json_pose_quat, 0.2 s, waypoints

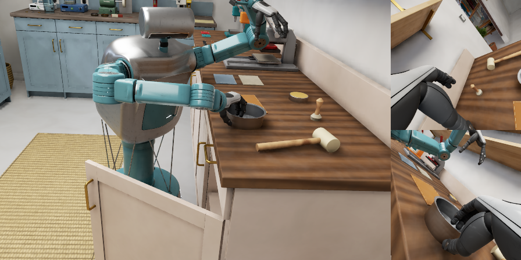R 621 -76 517, 1 48 -88, 5 88 48, 34, tips 15 22 125, 21 71 125, 4 71 125. L 539 220 745, 26 0 -97, -97 0 -26, 96, tips 15 12 123, 21 -106 124, 4 -106 125. Camera 1200 -938 965, -59 68 -44, 73 68 6
{"right": {"position": [0.621, -0.076, 0.517], "rotation": [0.003, -0.025, -0.969, -0.248], "gripper": 0.034, "thumb": [0.015, 0.022, 0.125], "index": [0.021, 0.071, 0.125], "middle": [0.004, 0.071, 0.125]}, "left": {"position": [0.539, 0.220, 0.745], "rotation": [0.092, -0.701, 0.701, -0.092], "gripper": 0.096, "thumb": [0.015, 0.012, 0.123], "index": [0.021, -0.106, 0.124], "middle": [0.004, -0.106, 0.125]}}

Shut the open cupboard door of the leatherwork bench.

{"right": {"position": [0.621, -0.077, 0.523], "index": [0.021, 0.072, 0.126]}}
